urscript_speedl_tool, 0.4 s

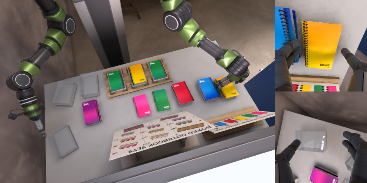R -507 720 153, -20 91 -37, -61 19 77, 102, tips 0 -60 146, 12 59 147, -12 59 146. L 471 839 401, 0 100 0, 97 0 25, 97, tips 0 58 145, 12 -57 147, -12 -57 147. Base. Camera 881, -5 91 40, 100 6 0

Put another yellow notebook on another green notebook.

speedl(in_tool([0.000, 0.000, 0.000, 0.00, 0.00, 0.00]), a=5) # right
rq_move(48) # right
set_thumb([0.000, 0.000, 0.000]) # right
set_index([0.000, 0.000, 0.000]) # right
set_middle([0.000, 0.000, 0.000]) # right
speedl(in_tool([-0.001, 0.000, 0.009, 0.00, 0.00, 0.00]), a=5) # left
rq_move(61) # left
set_thumb([0.000, -0.007, 0.000]) # left
set_index([0.000, 0.005, 0.000]) # left
set_middle([0.000, 0.004, 0.000]) # left
set_base([0.000, 0.000, 0.000])
